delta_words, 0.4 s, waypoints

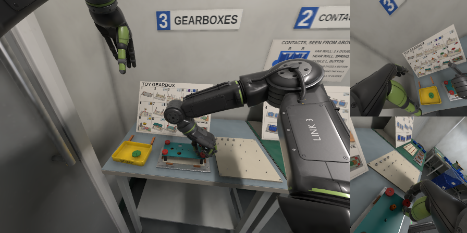R 111 383 369, 3 100 -1, 100 -3 -8, 18, tips 15 30 124, 23 63 125, 6 63 125, -10 43 56, -22 41 51. L -139 55 397, 1 100 -1, 10 -1 -100, 96, tips 15 12 123, 21 -106 124, 4 -106 125, -13 -107 121, -28 -104 102. Base. Camera 445, 0 50 87, 100 0 0

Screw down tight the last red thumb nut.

R up 1 tipnear 1 ccw 33 open 9t499496500i500504500m500504500r500500500l500500500 L right 0t500499500i500500500m500500500r500501500l500501500 B500500500
